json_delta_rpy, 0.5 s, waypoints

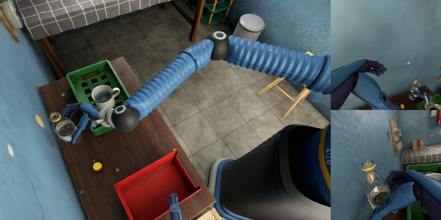R 1007 123 903, 62 56 -55, 69 -73 3, 94, tips 15 -16 141, 23 94 142, 6 93 142, -11 93 138. L 665 337 1216, 58 -57 -58, -72 -70 -3, 116, tips 15 27 139, 23 -111 142, 6 -111 142, -11 -111 137. Camera 651 333 1595, 5 -49 -87, -97 -24 8

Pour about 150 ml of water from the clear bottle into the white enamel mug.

{"right": {"position": {"x": -22.7, "y": -20.4, "z": 22.3}, "grip": 0.91, "thumb": {"thumb_x": 0.1, "thumb_y": -5.6, "thumb_z": -0.7}, "index": {"index_x": 0.0, "index_y": 7.9, "index_z": -0.1}, "middle": {"middle_x": 0.0, "middle_y": 9.1, "middle_z": 0.1}, "ring": {"ring_x": 0.0, "ring_y": 9.8, "ring_z": 0.0}}, "left": {"position": {"x": -0.2, "y": 0.0, "z": 0.2}, "rotation": {"roll": 0.1, "pitch": -0.1, "yaw": 0.0}}}
